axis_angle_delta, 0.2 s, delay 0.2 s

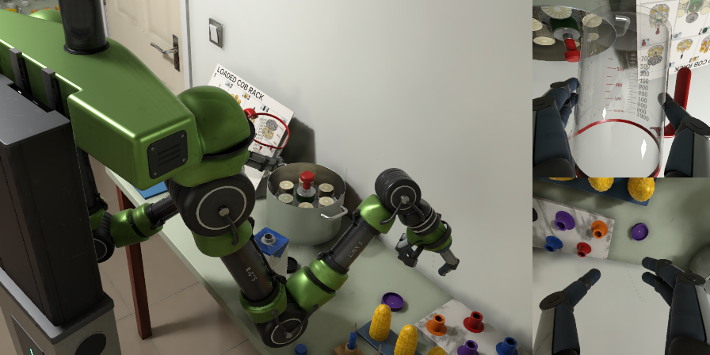R 523 -420 1065, 34 6 -94, -17 98 0, 58, tips 0 -38 146, 12 36 147, -12 37 146. L 543 104 1119, 94 7 -32, 4 94 32, 110, tips 0 61 146, 12 -64 147, -12 -68 147. Base. Camera -380 -765 1902, 61 55 -57, 69 -72 3

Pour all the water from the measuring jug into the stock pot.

right position: 0.0 0.0 0.0; gripper: 5.8; thumb: 0.0 0.0 0.0; index: 0.0 0.0 0.0; middle: 0.0 0.1 0.0
left position: -0.3 -8.1 3.4; rotation: -0.53 0.07 -0.84 22.8; gripper: 9.5; thumb: 0.0 -2.4 0.1; index: 0.0 2.1 0.2; middle: 0.0 1.8 0.4
base: 0.0 0.0 0.0
